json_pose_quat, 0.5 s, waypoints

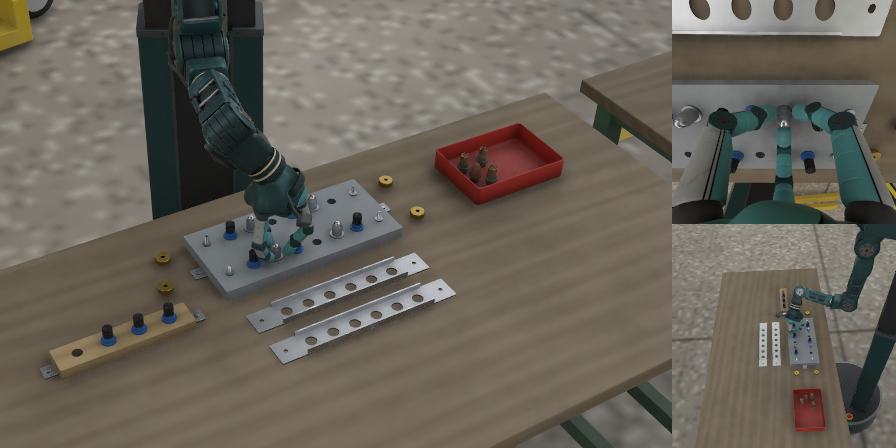R 371 122 42, 0 0 -100, -6 -100 0, 24, tips 0 -20 152, 17 10 153, -17 10 153. Base. Camera 1784 60 1229, -77 9 -63, 8 100 4
{"arm": {"position": [0.371, 0.122, 0.042], "rotation": [0.001, -1.000, 0.028, 0.001], "gripper": 0.024, "thumb": [0.000, -0.020, 0.152], "index": [0.017, 0.010, 0.153], "middle": [-0.017, 0.010, 0.153]}, "base": [0.000, 0.000, 0.000]}

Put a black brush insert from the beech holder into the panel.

{"arm": {"position": [0.371, 0.121, 0.054], "thumb": [0.000, -0.021, 0.152], "index": [0.018, 0.010, 0.153], "middle": [-0.018, 0.010, 0.153]}}
